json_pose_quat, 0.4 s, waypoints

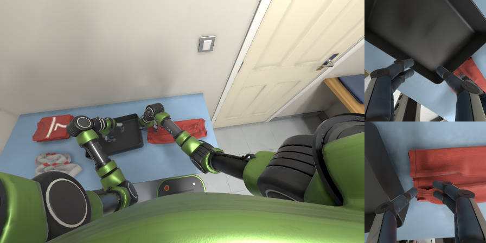R 491 151 885, -1 0 -100, 0 -100 0, 30, tips 0 -24 145, 12 23 147, -12 23 147. L 447 331 971, 0 -1 -100, 65 -76 1, 45, tips 0 31 146, 12 -30 147, -12 -30 147. Base. Head -8 62. Camera 97 -7 1703, 46 -7 -88, -14 -99 0
{"right": {"position": [0.491, 0.151, 0.885], "rotation": [0.000, 1.000, -0.002, -0.003], "gripper": 0.030, "thumb": [0.000, -0.024, 0.145], "index": [0.012, 0.023, 0.147], "middle": [-0.012, 0.023, 0.147]}, "left": {"position": [0.447, 0.331, 0.971], "rotation": [0.004, 0.939, 0.344, 0.001], "gripper": 0.045, "thumb": [0.000, 0.031, 0.146], "index": [0.012, -0.030, 0.147], "middle": [-0.012, -0.030, 0.147]}, "base": [0.000, 0.000, 0.000], "head": [-0.141, 1.083]}

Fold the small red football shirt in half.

{"right": {"position": [0.490, 0.158, 0.837], "rotation": [0.001, 1.000, 0.002, 0.001]}, "left": {"position": [0.446, 0.331, 0.972], "index": [0.012, -0.031, 0.146]}}
